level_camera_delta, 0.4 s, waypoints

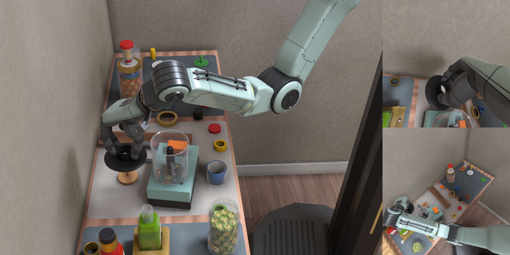R -174 734 802, -3 100 1, -89 -3 45, 32, tips 20 27 149, 32 78 150, 9 79 150, -13 51 68. Base. Camera 967, -1 64 77, 100 1 0

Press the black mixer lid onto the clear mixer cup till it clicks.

R568466542501489499485t504541485i496481493m498480491r500500500 B500500500
